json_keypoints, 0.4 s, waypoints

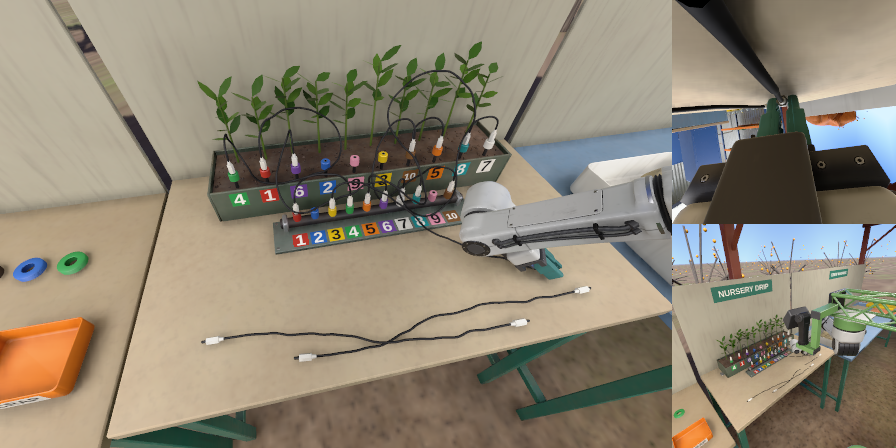R 727 -332 18, -43 -70 -57, 85 -52 0, 11. Base. Head -12 50. Camera 518 179 538, 63 -13 -77, -21 -98 0
{"arm": {"points": [778.6, -248.7, 87.3, 713.8, -324.2, 18.4, 740.3, -340.5, 18.4]}, "base": [0.0, 0.0, 0.000], "head": [-0.209, 0.872]}

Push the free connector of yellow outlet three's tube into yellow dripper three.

{"arm": {"points": [803.5, -214.8, 240.2, 760.1, -266.6, 140.5, 774.3, -280.6, 143.6]}, "base": [0.1, 0.1, 0.000]}
